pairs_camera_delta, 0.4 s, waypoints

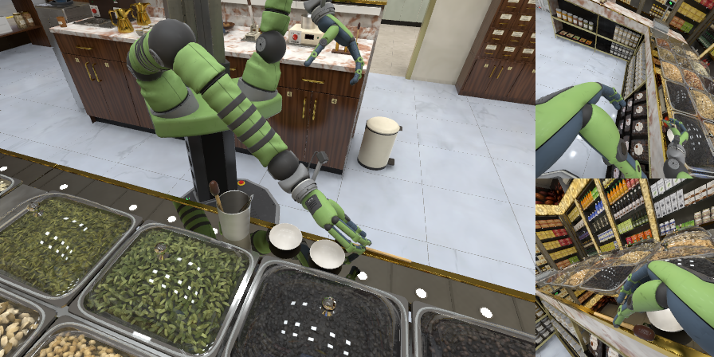R 214 135 668, 79 58 19, -10 44 -89, 24, tips 15 22 147, 23 61 144, 6 61 144. L 170 -288 784, -24 97 -10, -95 -26 -18, 118, tips 15 27 141, 23 -110 144, 6 -110 144. Camera 579, 2 -77 -64

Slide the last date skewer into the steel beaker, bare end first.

R: position x=-1 y=+16 z=+19 rotation rx=-0.5 ry=-0.3 rz=+0.3 grip=+1 thumb thumb_x=+0 thumb_y=+0 thumb_z=+0 middle middle_x=+0 middle_y=+0 middle_z=+0 | L: position x=+0 y=+0 z=+0
